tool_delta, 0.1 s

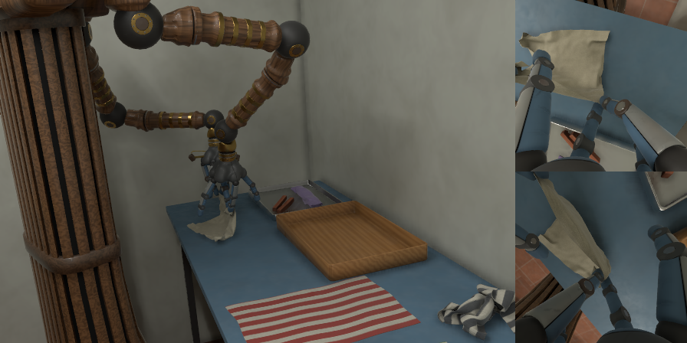R -152 612 1824, -6 99 12, 49 13 -86, 0, tips 0 -5 181, 116 0 177, -3 12 184, -116 0 177. L -204 613 2017, -1 99 -17, -98 2 21, 0, tips 0 9 182, 123 0 175, 0 -7 183, -116 0 177. Base. Camera 725, -2 26 97, 100 8 0

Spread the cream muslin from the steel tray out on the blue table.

R515503510497502503500t500522488i500500500m503466479r500500500 L490489510500497499501t500476485i507500495m500532481r500500500 B500500500
